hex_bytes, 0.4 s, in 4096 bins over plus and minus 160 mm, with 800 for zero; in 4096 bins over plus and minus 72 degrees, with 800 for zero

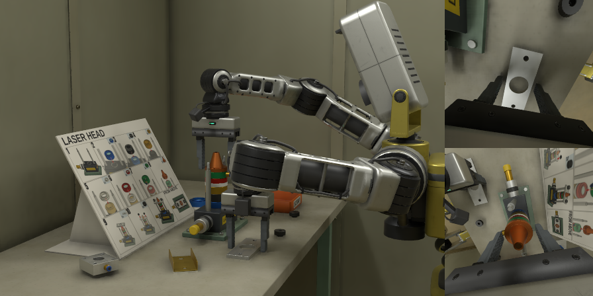R -16 274 1583, 0 100 0, -94 0 35, 66. L 56 427 1412, 0 100 0, 94 0 -35, 66. Base. Camera 441, 0 14 99, 100 0 0

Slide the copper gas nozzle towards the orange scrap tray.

7FE80180280C7FA8019668008007C18008008005DE800800800
